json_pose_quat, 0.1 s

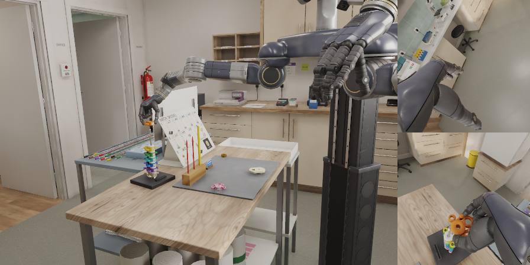R 471 -629 288, 12 41 -90, 94 -33 -2, 25, tips 15 20 124, 15 74 125, 6 45 63, -10 43 56, -22 42 51. L 364 378 499, 0 0 -100, -100 0 0, 96, tips 15 12 123, 21 -106 124, 4 -106 125, -13 -107 122, -28 -104 102. Base. Camera 831 805 565, -38 -90 -23, -92 40 -4
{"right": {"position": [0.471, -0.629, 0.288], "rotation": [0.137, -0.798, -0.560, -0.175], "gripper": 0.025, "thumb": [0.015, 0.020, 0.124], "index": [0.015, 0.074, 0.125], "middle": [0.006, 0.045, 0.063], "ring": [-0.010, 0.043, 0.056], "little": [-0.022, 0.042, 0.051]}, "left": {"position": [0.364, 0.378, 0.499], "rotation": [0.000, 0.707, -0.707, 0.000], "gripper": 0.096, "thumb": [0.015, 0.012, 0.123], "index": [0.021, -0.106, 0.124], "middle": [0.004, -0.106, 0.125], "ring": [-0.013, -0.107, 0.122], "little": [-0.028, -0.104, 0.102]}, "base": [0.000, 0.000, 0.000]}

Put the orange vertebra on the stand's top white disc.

{"right": {"position": [0.480, -0.638, 0.281], "rotation": [0.130, -0.801, -0.557, -0.178], "gripper": 0.009, "thumb": [0.016, 0.032, 0.122], "index": [0.016, 0.063, 0.123], "ring": [-0.010, 0.042, 0.056]}, "left": {"position": [0.363, 0.378, 0.499], "rotation": [0.000, 0.707, -0.707, 0.001]}}
